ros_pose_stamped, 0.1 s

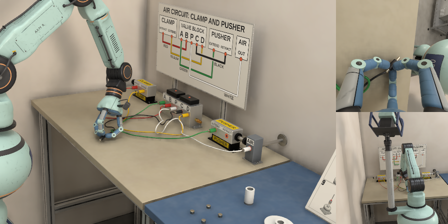R 328 -46 15, -44 -37 -82, -87 41 29, 10, tips 0 -14 132, 10 5 130, -12 9 133. Base. Camera -341 -1431 671, 53 78 -34, 83 -55 4
pose: {position: {x: 0.3279, y: -0.0462, z: 0.0154}, orientation: {x: 0.543, y: -0.784, z: 0.026, w: 0.301}}
gripper: {position: 0.0102}
thumb: {thumb_x: 0.0000, thumb_y: -0.0138, thumb_z: 0.1324}
index: {index_x: 0.0097, index_y: 0.0052, index_z: 0.1295}
middle: {middle_x: -0.0116, middle_y: 0.0086, middle_z: 0.1327}
base: {forward: 0.0000, left: 0.0000, turn_left: 0.000}

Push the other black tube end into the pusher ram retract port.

pose: {position: {x: 0.3277, y: -0.0467, z: 0.0356}, orientation: {x: 0.543, y: -0.783, z: 0.025, w: 0.302}}
gripper: {position: 0.0000}
thumb: {thumb_x: 0.0000, thumb_y: -0.0102, thumb_z: 0.1298}
index: {index_x: 0.0091, index_y: 0.0053, index_z: 0.1300}
middle: {middle_x: -0.0057, middle_y: 0.0037, middle_z: 0.1287}
